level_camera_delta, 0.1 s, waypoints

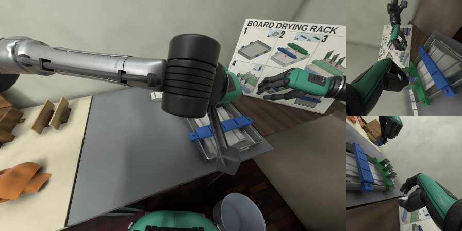R 326 266 330, -38 79 48, -77 -56 31, 20, tips 15 29 124, 23 64 125, 6 64 125, -10 40 66, -21 39 59. L 103 220 239, -8 82 57, -94 14 -32, 0, tips 14 -41 124, 16 -53 126, 6 -45 63, -10 -43 56, -22 -42 51. Base. Head 1 32. Camera 371, -1 76 65, 100 1 0

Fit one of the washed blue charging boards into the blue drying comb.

R501500500500500500501t500500500i500500500m500500500r500500500l500500499 L517528476500500500501t504472487i506528486m500500500r500500500l500500500 B500500500 E498499
